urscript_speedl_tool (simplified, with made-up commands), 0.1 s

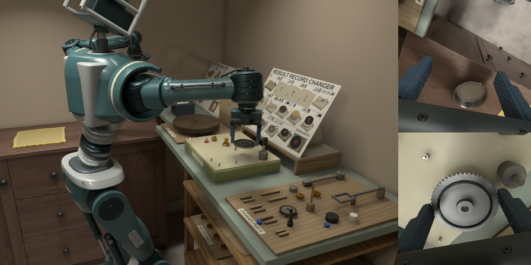R 178 460 1156, 0 100 -1, 96 0 -26, 83. L -295 331 1560, 0 100 0, -80 0 -60, 80. Base. Camera 583, 0 35 94, 100 -1 0

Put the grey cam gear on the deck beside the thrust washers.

right: speedl(in_tool([0.163, -0.103, 0.036, 0.00, 0.00, 0.00]), a=5)
right: rq_move(87)
left: speedl(in_tool([0.000, 0.000, 0.000, 0.00, 0.00, 0.00]), a=5)
left: rq_move(70)
set_base([0.000, 0.000, 0.00])
